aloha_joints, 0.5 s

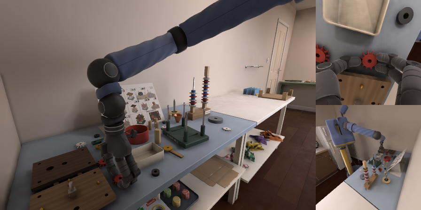R joints 63 59 -88 100 -71 -17 3, 657 -422 7, -1 0 -100, -58 81 1, 36, tips 0 -30 158, 15 29 160, -15 29 160. Torso joints 797. Base. Camera 608 9 376, -19 -95 -25, -98 20 -1
[1.107, 1.022, -1.542, 1.749, -1.245, -0.297, 0.051, 0.24, 0.000, -0.030, 0.158, 0.015, 0.029, 0.160, -0.015, 0.029, 0.160, 0.797, 0.000, 0.000, 0.000]

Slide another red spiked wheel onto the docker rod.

[1.167, 1.050, -1.531, 1.813, -1.314, -0.265, 0.101, 0.14, 0.000, -0.027, 0.157, 0.015, 0.027, 0.159, -0.015, 0.027, 0.159, 0.798, 0.000, 0.000, 0.000]
